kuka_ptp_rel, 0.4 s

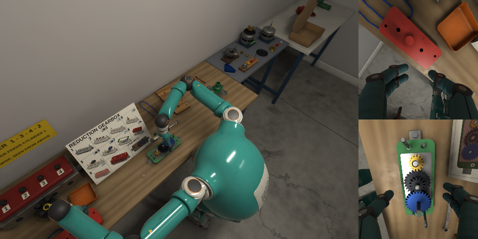R joints 122 43 -78 114 -80 85 -66, 386 6 79, -1 0 -100, 96 -28 0, 101, tips 0 -60 145, 12 58 146, -12 59 146. L joints 119 107 -89 80 -75 95 -68, 453 567 154, -1 -1 -100, 38 -93 0, 40, tips 0 29 145, 12 -28 147, -12 -28 146. Torso joints 385. Base. Camera 10 514 1195, 28 -52 -81, -87 -50 2

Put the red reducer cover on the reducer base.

R: PTP_REL {A1 0.09, A2 -0.01, A3 0.05, A4 0.01, A5 0.05, A6 0.06, A7 0.05}
R: GRIP(101.4)
L: PTP_REL {A1 1.60, A2 -9.41, A3 -11.03, A4 -19.13, A5 3.65, A6 -5.41, A7 -41.37}
L: GRIP(40.1)
